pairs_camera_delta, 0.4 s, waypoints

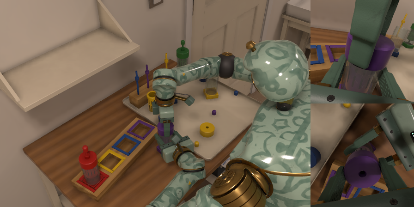R 39 84 1249, 4 75 66, 8 65 -75, 59. L 36 115 1285, -43 -48 77, 90 -32 30, 54. Base. Camera 1017, -4 -75 -66

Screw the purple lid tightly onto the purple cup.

R: position x=+0 y=+0 z=+1 rotation rx=+0.2 ry=+0.5 rz=+1.0 grip=+19 | L: position x=+0 y=+0 z=-1 rotation rx=+0.0 ry=-0.5 rz=-0.5 grip=-10 | base forward=+0 left=+0 turn_left=+0.0
